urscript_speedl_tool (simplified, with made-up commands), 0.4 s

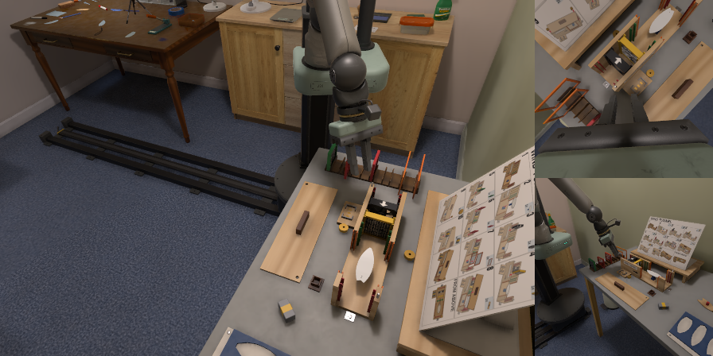R 190 554 618, 16 91 -38, -92 0 -39, 25. Base. Camera 671, -4 68 73, 100 6 0

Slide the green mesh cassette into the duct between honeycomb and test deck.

speedl(in_tool([-0.109, -0.021, -0.048, -0.28, 0.00, 0.63]), a=5)
rq_move(198)
set_base([0.000, 0.000, 0.000])
